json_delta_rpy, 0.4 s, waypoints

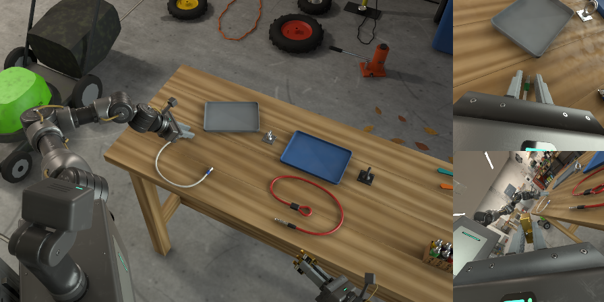R 563 7 969, -42 91 0, 70 32 -64, 16. L 396 630 836, 70 11 -71, 16 -99 0, 26. Camera 249 -361 2046, 17 58 -80, 96 -29 -1

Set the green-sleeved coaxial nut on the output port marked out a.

{"right": {"position": {"x": -0.1, "y": -0.2, "z": 0.1}, "grip": 0.00}, "left": {"position": {"x": 0.0, "y": 0.2, "z": -0.2}, "grip": 0.00}}
